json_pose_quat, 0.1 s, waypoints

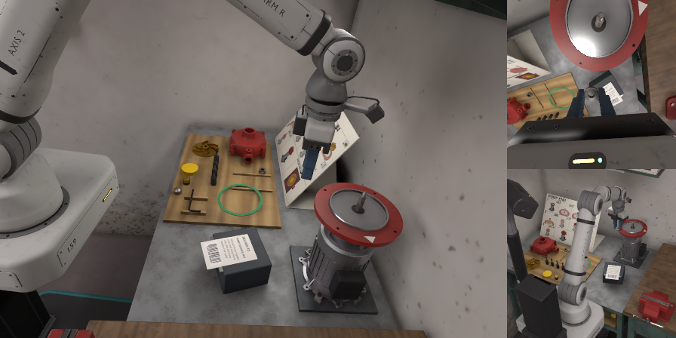R 620 85 290, 0 0 -100, -13 -99 0, 25. Base. Camera 507 -429 637, 1 82 -58, 99 7 11
{"arm": {"position": [0.620, 0.085, 0.290], "rotation": [0.000, 0.998, -0.067, -0.001], "gripper": 0.025}, "base": [0.000, 0.000, 0.000]}

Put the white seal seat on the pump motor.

{"arm": {"position": [0.686, 0.058, 0.312], "rotation": [0.001, 0.998, -0.067, 0.001], "gripper": 0.000}, "base": [-0.001, 0.000, 0.000]}
